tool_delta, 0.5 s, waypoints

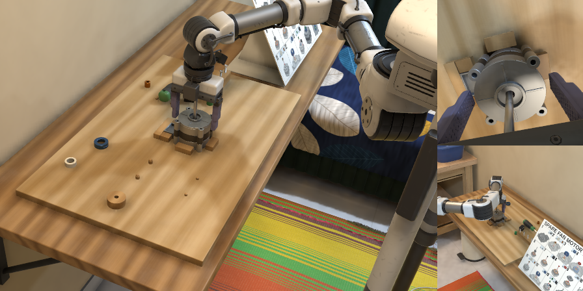R 19 814 1175, 1 100 0, 92 0 -40, 92. Base. Camera 898, 6 60 80, 100 -9 0

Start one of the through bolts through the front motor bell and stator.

R506499409500500496460 B500500500
